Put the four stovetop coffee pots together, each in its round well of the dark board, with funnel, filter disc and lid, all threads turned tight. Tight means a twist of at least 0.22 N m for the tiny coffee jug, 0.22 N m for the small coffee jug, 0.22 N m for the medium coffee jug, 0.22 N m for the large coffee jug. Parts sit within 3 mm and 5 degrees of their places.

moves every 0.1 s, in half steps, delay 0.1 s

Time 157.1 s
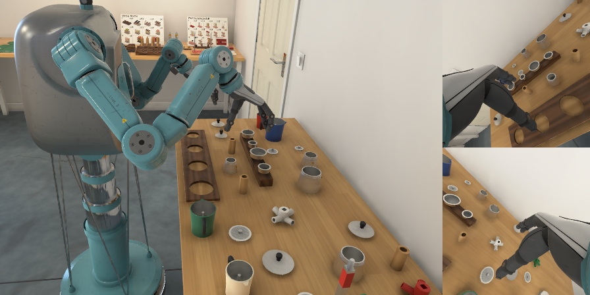C529 R527606465500600500598500518096t515488623i521606624m504606625e464600417 L489623557500600500402500481096t515512623i521394624m504394625e424628579

hold
R500506500 L500506500e498506494
R500520500e502518499 L500520500e496522487
R500536500e503534497 L500536500e496538480
R502550499e501544497 L502548499e494548481
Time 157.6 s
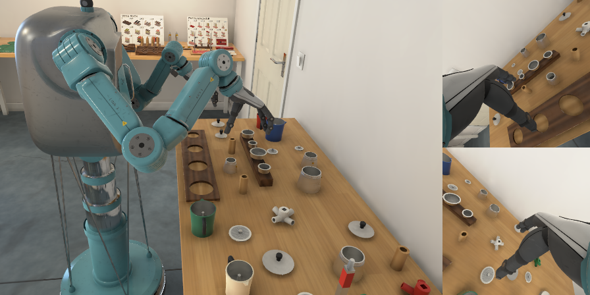C529 R527610465500600500598500518096t515488623i521606624m504606625e464604417 L489627557500600500402500481096t515512623i521394624m504394625e423633577

R502556499e499548496 L502554499e488550483
R500548500e501544497 L500548500e491548484
R500540500e505542496 L498542501e497544484
R500538500e507540496 L500540500e499544484
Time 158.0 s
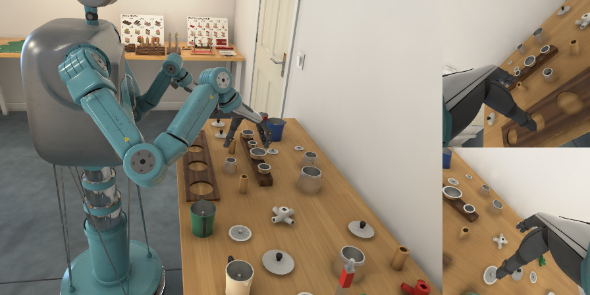C529 R527620465500600500598500518096t515488623i521606624m504606625e463612416 L489637557500600500402500482096t515512623i521394624m504394625e422641574

R500532500e510538497 L500534500e504542480
R498516501e512526498 Le510530478
hold
hold
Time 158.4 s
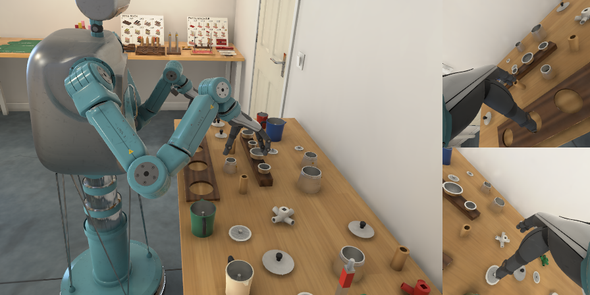C529 R527625465500600500598500518096t515488623i521606624m504606625e465619415 L489642557500600500402500481096t515512623i521394624m504394625e422649570

hold
hold
hold
L501500497
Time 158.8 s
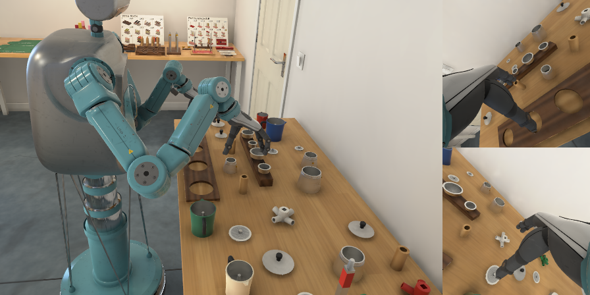C529 R527625465500600500598500518096t515488623i521606624m504606625e466619415 L489642557500600500402500481096t515512623i521394624m504394625e423649570

L506492492499502496500
L515478481498506488500e518496517
L523464466496510482500e535490537
L525456454495514478500e547482550
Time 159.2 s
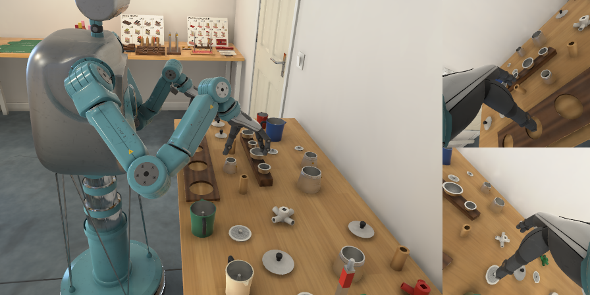C529 R527625465500600500598500518096t515488623i521606624m504606625e465619415 L491639553506600499401506484096t515512623i521394624m504394625e424649571

L522454445495518478500e557474560
L514458439495522478500e564464568
L507468441495522483500e566452576
L497482451497520490500e566440582
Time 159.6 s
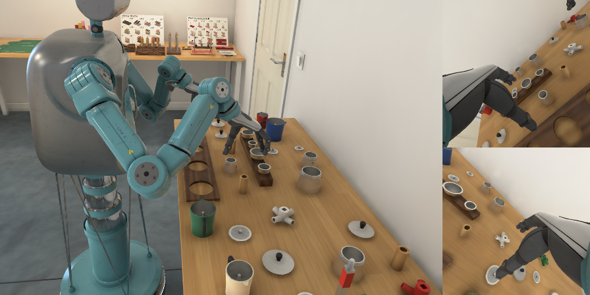C529 R527625465500600500598500518096t515488623i521606624m504606625e466619415 L496630541521598495402521498096t515512623i521394624m504394625e436643583

L489502466499516498500e561426586
L483520486500510506500e553418588
L483532512502502514500e542412585
L486538534504494518500e532410580
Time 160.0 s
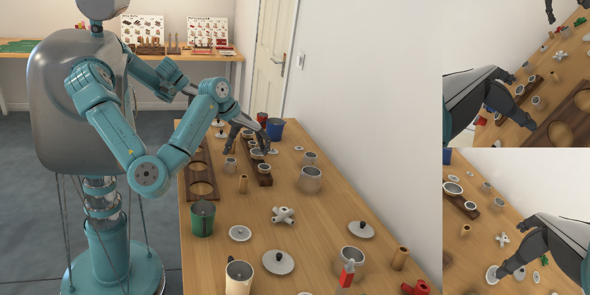C529 R527625465500600500598500518096t515488623i521606624m504606625e465619415 L493632536519598494402520507096t515512623i521394624m504394625e452623606

L487540552504484520500e521412573
L488538562504478520500e510418564
L491530564504476518500e502426554
L493522559503476516500e497440543
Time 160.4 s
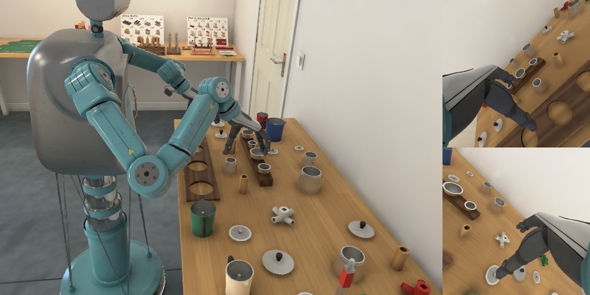C529 R527625465500600500598500518096t515488623i521606624m504606625e466619415 L490639547508600498400508495096t515512623i521394624m504394625e454610617

L494516548502480512500e495456531
L496508533501486508500e496470520
L497504516e499484509
L499500504501498502500
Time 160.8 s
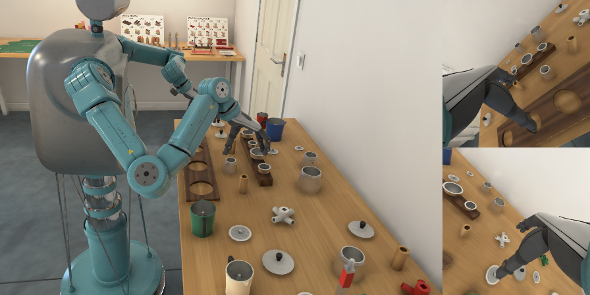C529 R527625465500600500598500518096t515488623i521606624m504606625e466619415 L489642557500600500402500482096t515512623i521394624m504394625e453599625

hold
hold
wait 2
R501498504499498498500
R504494511499496496500e507486496
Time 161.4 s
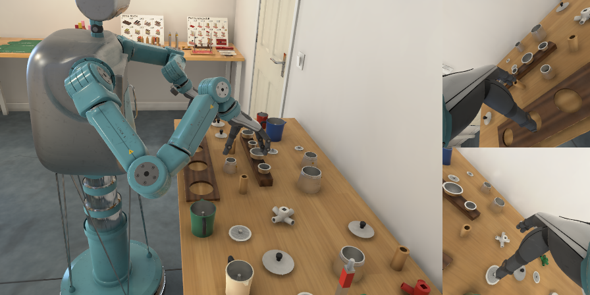C529 R527625465500600500598500518096t515488623i521606624m504606625e466619415 L489642557500600500402500482096t515512623i521394624m504394625e453599625

R507490521499494496500e513472489
R506488525496492495500e515462487
R507488529496492493500e516456484
R507490527496490493500e515450481
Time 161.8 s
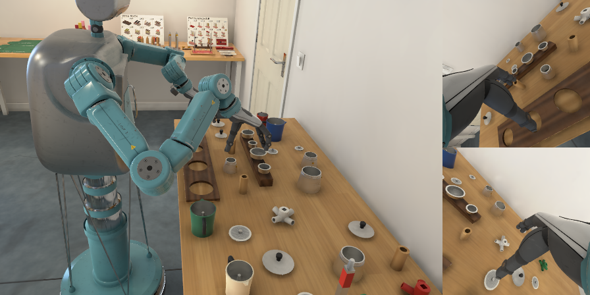C529 R528623469503600498597497523096t515488623i521606624m504606625e468614414 L489642557500600500402500482096t515512623i521394624m504394625e453599625

R503494524496492495500e512446477
R502498518499494496500e507440475
R501504508499496498500e502438472
R499510496499500503500e495442470
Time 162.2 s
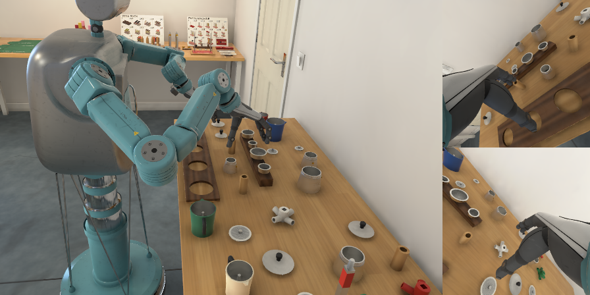C529 R529622474508600495596494528096t515488623i521606624m504606625e471602409 L489642557500600500402500482096t515512623i521394624m504394625e453599625

R498514486501502504500e489444472
R495518478504506505500e483448472
R494520475504508505500e482454476
R493518473504508505500e481462479
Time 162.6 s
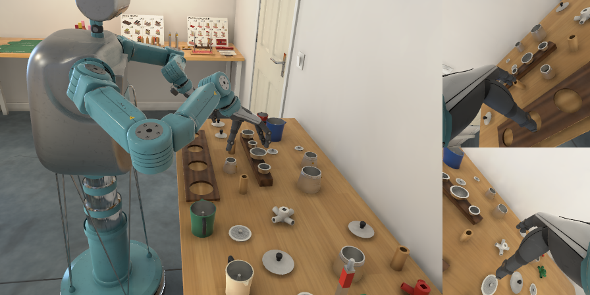C529 R529625472505600496596496527096t515488623i521606624m504606625e469590403 L489642557500600500402500482096t515512623i521394624m504394625e454599625

R494516475506508506500e479472479
R495512477506508505500e483478486
R496510482503508503500e489484491
R497506490503504503500
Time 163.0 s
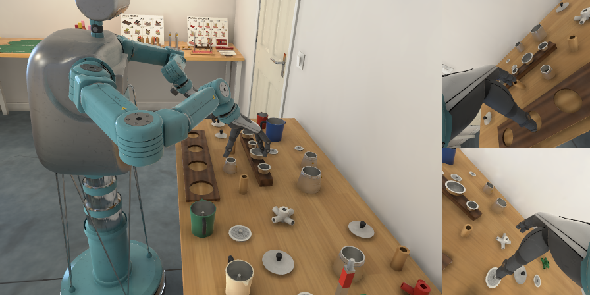C529 R527628467501600499598499520096t515488623i521606624m504606625e465584399 L489642557500600500402500482096t515512623i521394624m504394625e453599625

R499502496
hold
hold
hold
B505495508
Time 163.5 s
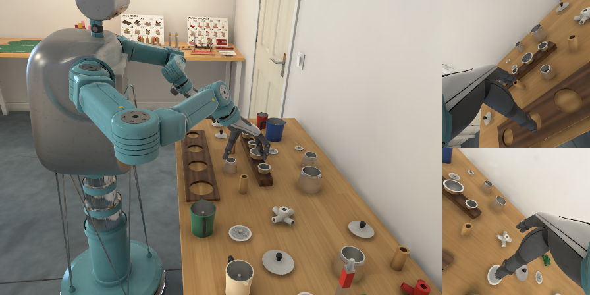C529 R527629465500600500598500519096t515488623i521606624m504606625e464583398 L489642557500600500402500482096t515512623i521394624m504394625e453599625

B515485523
B526474538
B533467549
B535466552
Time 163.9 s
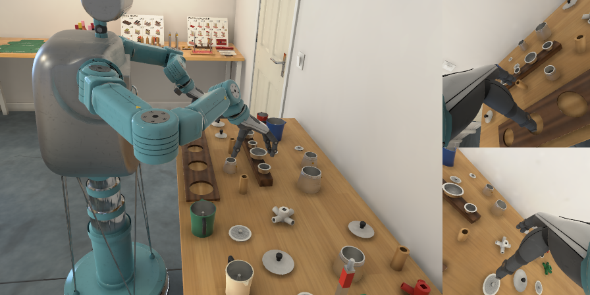C529 R540629471500600500596500527096t515488623i521606624m504606625e488583398 L494642558500600500404500473096t515512623i521394624m504394625e453599623

B531470547
L499500503 B522478534
B511489517
hold
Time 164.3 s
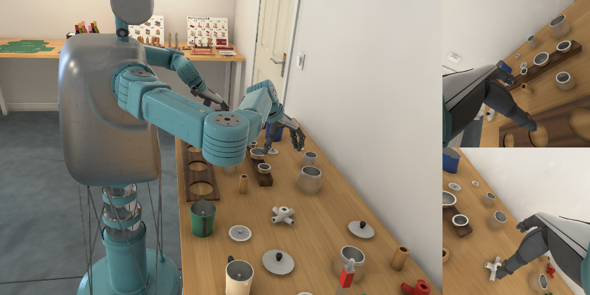C529 R559629480499600500592500538096t515488623i521606624m504606625e510583401 L503643561500600500408499462096t515512623i521394624m504394625e454599621

hold
hold
hold
hold
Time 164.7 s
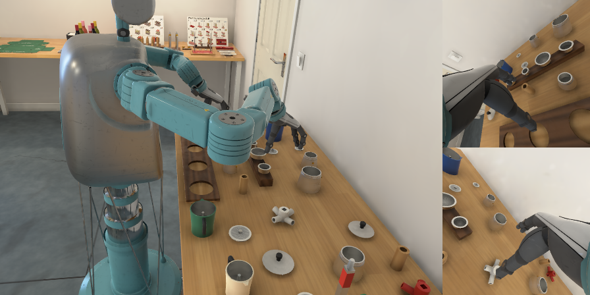C529 R559629480500600500592500539096t515488623i521606624m504606625e511583401 L502642562500600500408500461096t515512623i521394624m504394625e454599621

hold
R507506487500502500500t500501500i500499500m500499500 L507510489500510500500t500499500i500501500m500501500
R518516471500506500500t500505501i500495501m500495500 L517524476500522500500t500494501i500506501m500507500
R531528446500510500500t500504501i500494501 L529542459500536500500t500489501i500511501m500512500
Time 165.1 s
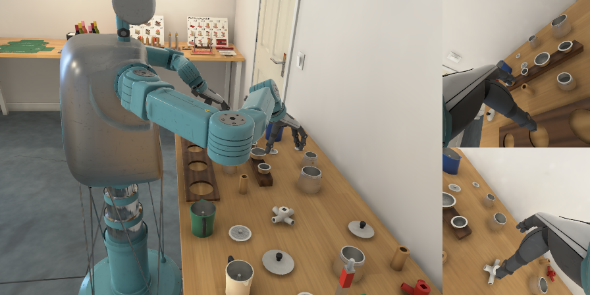C529 R560630478500600500593500538096t515489623i521604625m504606625e510583400 L504644560500600500406500466096t515511623i521396625m504394625e454600620

R542536428500514500500t500507501i500493501m500495500 L539556446500550500500t500485501i500514501m500512500
R548542420500516500500m500495500 L545564437499558498500t500487500i500512500m500512500
R549542417500516500500t500502500i500499500m500499500 L547566437499558498500t500497500i500501500m500501500e521514474
R549542417500516500500t500504501i500497500m500499500 L547564437499558498500t500493500i500504500m500504500
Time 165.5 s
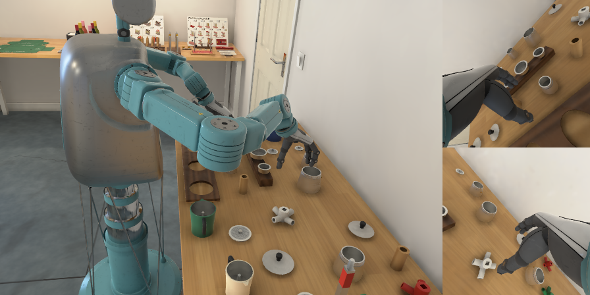C529 R568637465500600500596500530088t515496625i521597626m504600625e506584396 L511655550499600500400499497072t515497624i521410626m504408625e457603616

R549542415499518498500t500501500i500499500m500498500 L544560440497556499500t500498500i500503500m500504500
R549544415499518498500t500503500m500498500 L534546454497544499500t500495500i500502500m500502500
R549542417500516500500t500506500i500497500m500497500 L524530469499528498500t499500500i500501500m500501500
R548542420500516500500t500499500i500501500m500499500 L512516486500514500500m500502500
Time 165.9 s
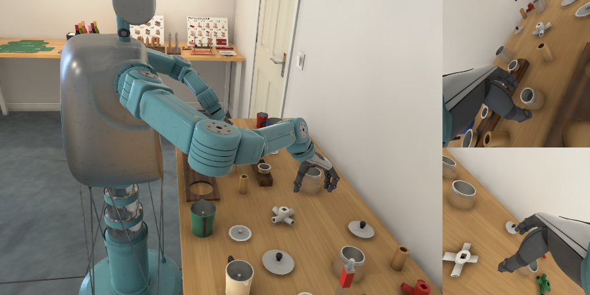C529 R580648445500600500599500515083t515499625i521596626m504597625e503585393 L521668537500600500407500538064t515492624i521413626m504412625e463606608

R547542418499516498500 Lt500501500m500502500
R549542417499516498500
R549542417500516500500e516510516 L500498500
R548542420500516500500e521512521
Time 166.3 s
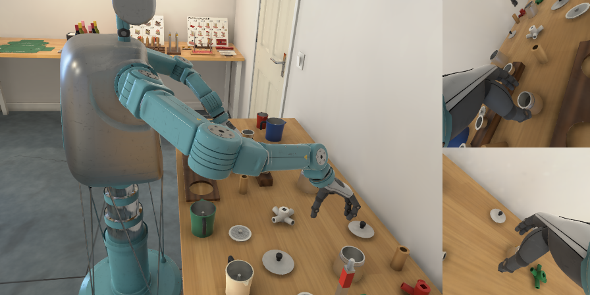C529 R591657427500600501600500504084t515497625i521597626m504597625e505588395 L522669536499600500409499541064t515492624i521413626m504413625e463605608

R545538423499516498500e524516524
R534530441497512499500
R523518461497508499500
R511510482499504498500
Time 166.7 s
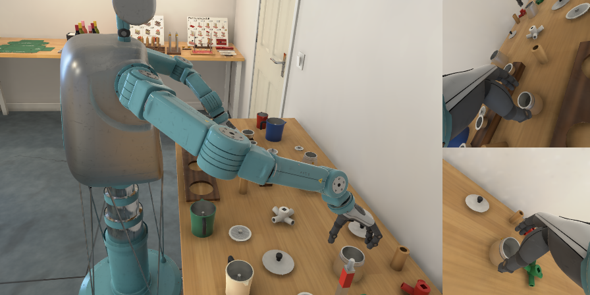C529 R600664412500600500600500494085t515497625i521597626m504597625e509591400 L522669536500600500409499541064t515493624i521413626m504413625e463606608

hold
R500500500
hold
L500502500t500498500i500502500m500503500
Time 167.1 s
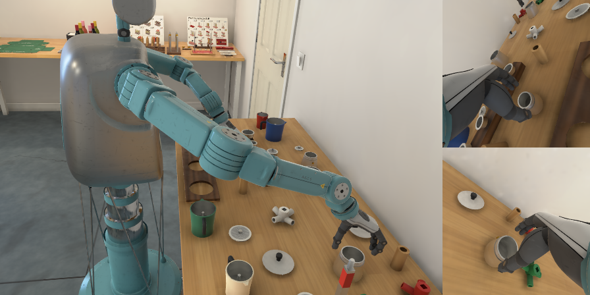C529 R600665411500600500600500493085t515497625i521597626m504597625e509591400 L522669536500600500409499541064t515493624i521413626m504413625e463606608

L500512500t500496500i500504500m500505500
L500524500t500496500i500504500m500505500
L500528500t500496500i500504500m500505500
L500524500t500496500i500505500m500505500
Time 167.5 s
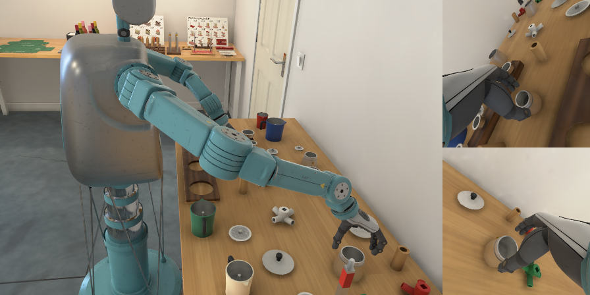C529 R600665411500600500600500493085t515497625i521597626m504597625e509591400 L522673536499600500409499541055t515489624i521418626m504419625e463608607

L500518500499500498500t500496500i500505500m500505500
L498514501t500496500i500505500m500505500
L498508501t500496500i500505500m500505500
Lt500496500i500506500m500505500
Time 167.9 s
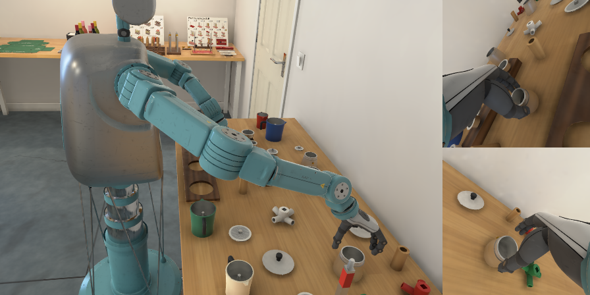C529 R600665411500600500600500493085t515497625i521597626m504597625e509591400 L522676536500600500409500541046t515485624i521423626m504425625e462610607

Lt500496500i500506500m500505500
Lt500496500i500506500m500505500
L500500500t499500500i500506500m500502500
Lt500497499i500502499
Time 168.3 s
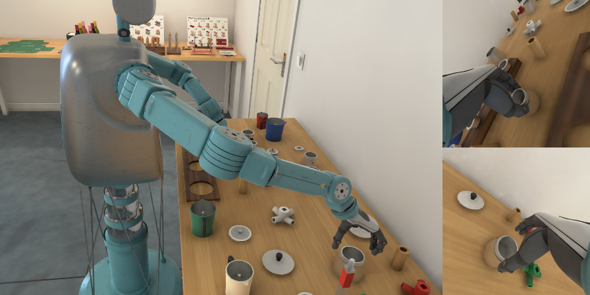C529 R600665411500600500600500493085t515497625i521597626m504597625e509591400 L522676536500600500409500541038t515482625i521430626m504430626e462610607

Lt501492499i500503499m500501499
Lt501487498i500505499m500503499
Li500506499
Li500508498m500505499
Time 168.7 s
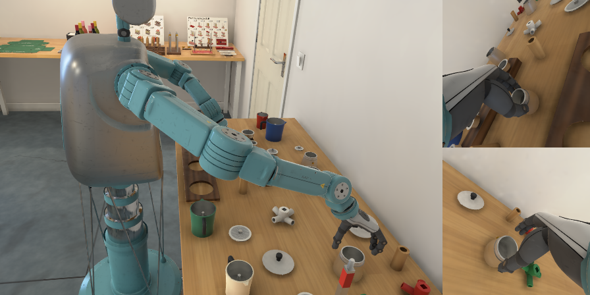C529 R600665411500600500600500493085t515497625i521597626m504597625e509591400 L522676536500600500409500541036t515480624i521430626m504429625e462610607

R500502500t500501500i500498500m500497500 L500498500t501489498
R502512499t500504500i500496500m500495500 L500484500
R502522499m500495500 L499462504e506474511
R500526500t500503500i500496500m500495500 L493438517500498500500e500458527
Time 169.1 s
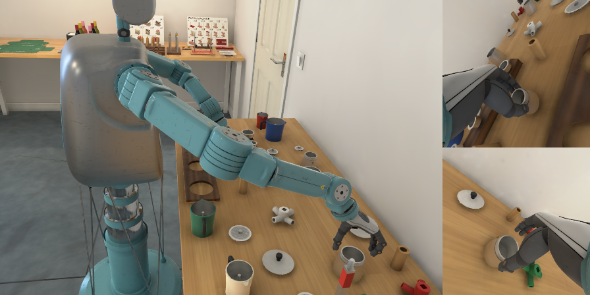C529 R601667411500600500600500493077t515500625i521593626m504592625e510592401 L521672536500600500409500541035t515481624i522430625m504430626e463608608

R499524498t500503500i500496500m500495500 L481422533500496500500e486452542
R499520498t500503500i500496500m500495500 L467426555500492500500e466456557
R500514500t500503500i500496500m500495500 L456442573500490500500e447462565
R500508500498500501500t500503500i500496500m500495500 L449464583501488502500e431470566
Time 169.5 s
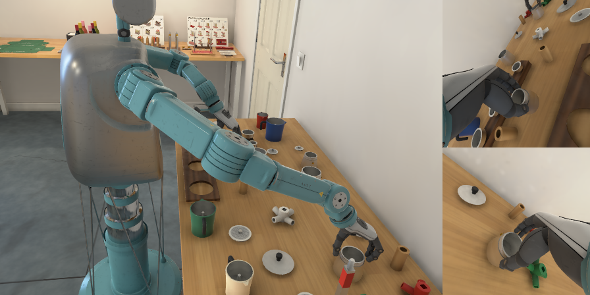C529 R601672411500600500600500493069t515504625i521588626m504586625e511595403 L515657547501600500407501536035t515481624i522430625m504430626e456598619

R500502500t500503500i500496500m500495500 L447476590501488502500e419476563
Rt500503500i500496500m500495500 L446486593500488500500e409478558
Rt500503500i500496500m500495500 L445494591500486500500e405480551
Rt500503500i500496500m500501500 L447498590501486502500
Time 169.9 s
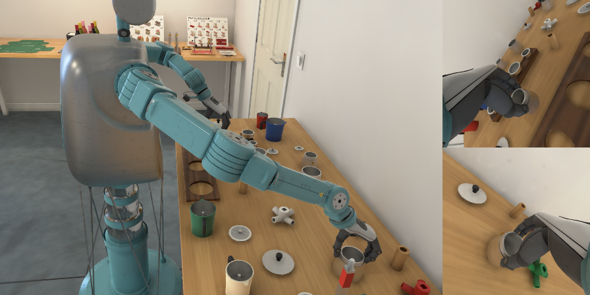C529 R601672411500600500600500493060t515507625i521583626m504581625e511595403 L503654567501600500404501527035t515481624i522430625m504430626e436593632

Rt500503500i500495500m500502500 L445504591501488502500
Rt500498500i500495500 L445508591500488500500
Rt500501500i500499500m500499500 L445512591500488500500
Rt500506500i500498500m500497500 L447518590501486502500
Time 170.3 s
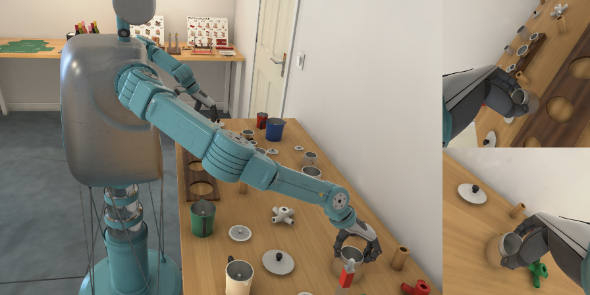C529 R601672411500600500600500493060t515506625i521580626m504582625e511595403 L492655584501600500402501519035t515481624i522430625m504430626e418591637

Rt500511499i500496499m500496499 L450528587501486502500
Rt500511499i500494499m500496499 L453546578501490502500
Rt501511499i500492499m500495499 L462558567500492500500
Ri500491499 L477554541500494500500
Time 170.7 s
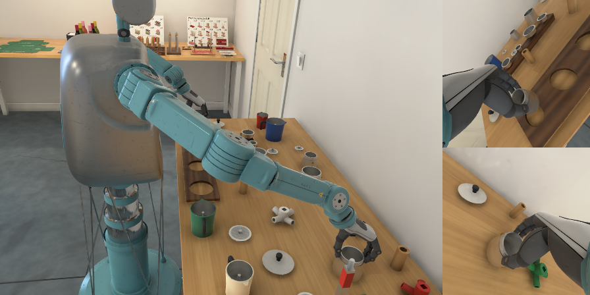C529 R601672411500600500600500493056t515509624i521580625m504580625e511595403 L481663602500600500401500510035t515481624i522430625m504430626e399587637

L490542516
L497522503
hold
L500500500
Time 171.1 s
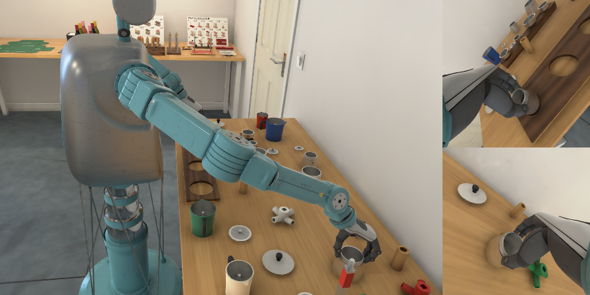C529 R601672411500600500600500493056t516509624i521580625m504579625e511595403 L479670606500600500400500508035t515481624i522430625m504430626e397589637

hold
hold
L502504499
L503508501
L503510501
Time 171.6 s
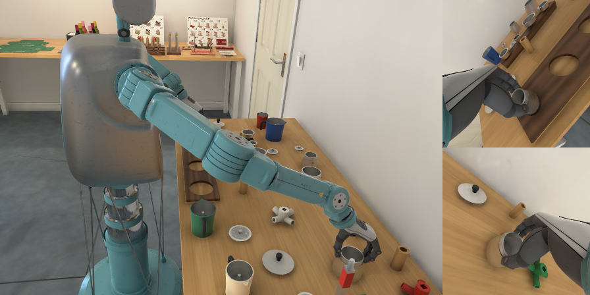C529 R601672411500600500600500493056t516509624i521580625m504579625e511595403 L480671606500600500400500508035t515481624i522430625m504430626e398589637

L500510500
L499510498
L500510500
L500510500
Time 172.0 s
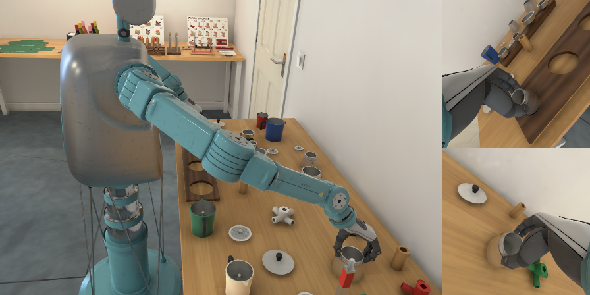C529 R601672411500600500600500493056t516509624i521580625m504579625e511595403 L480674606500600500400500508035t515481624i522430625m504430626e399590637

L500510500
hold
hold
R498482501 L500504500t502491499i499505499m500503499
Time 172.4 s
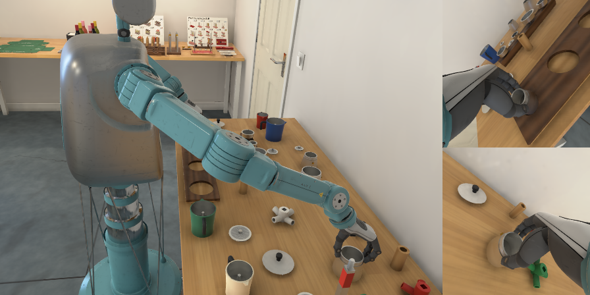C529 R601672411500600500600500493056t516509624i521580625m504579625e511595403 L480675606500600500400500508035t515481624i522431625m504430625e399591637

R495460506500498500500 Lt501497500i500502500m500501500
R482440523500490500500 L498500501t500501500i500499500m500499500
R465430543501480502500 L498496501t500501500i500499500m500498500
R447436559501472502500 L498484501t500502500i500498500m500498500
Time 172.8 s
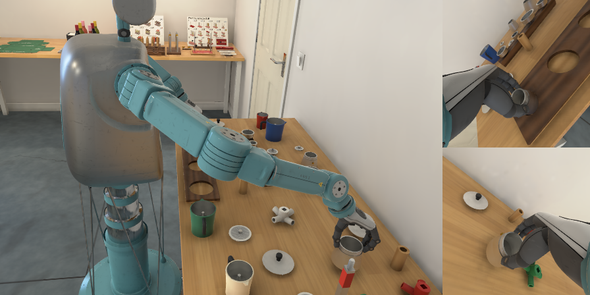C529 R598663414500600499600500498056t516509624i521580625m504579625e508591399 L480675606500600500400500508038t516482624i522429625m504429626e399591637

R436450571500464500500 L504468501t500502500i500498500m500497500
R431462579502460499500 L524452497t500505500i500493500m500493500e509484503
R429472581503460501500 L548444491500502500500t500510500i500488500m500488500e531488505
R429480581501460502500 L574458489t500514500i500484500m500484500e560500504
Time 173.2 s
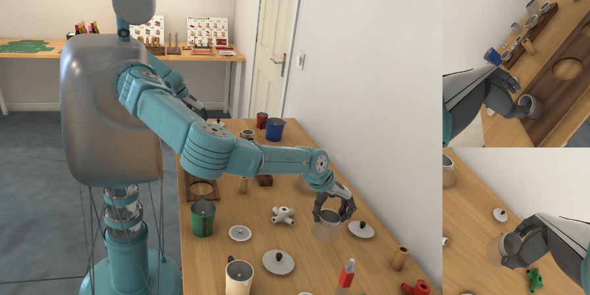C529 R582652431500600500596500527056t516509624i521580625m504579625e498584390 L485665605500600500400500509051t515488625i521422626m504421626e401588638

R428484584501460502500 L592478485500504500500t500517500i500482500m500483500e584510501
R428486584501460502500 L600492483t500510500e596508497
R428488584501458502500 L600498485500504500500e595512489
R427490582501458502500 L600500485e593514481
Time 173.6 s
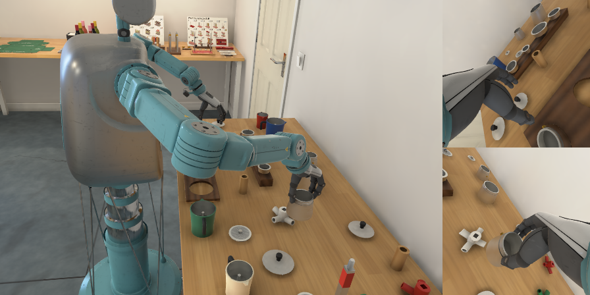C529 R569649447500600499586500551056t516509624i521580625m504579625e496583388 L503663602500600500401500511082t515503625i522405626m504405626e415589638

R428492584501460502500 L600504483499504498500e591510475
R428494584501460502500 L600506485
R428494584503458501500 L600506485502504499500
R427496582502458499500 L598508486502504499500
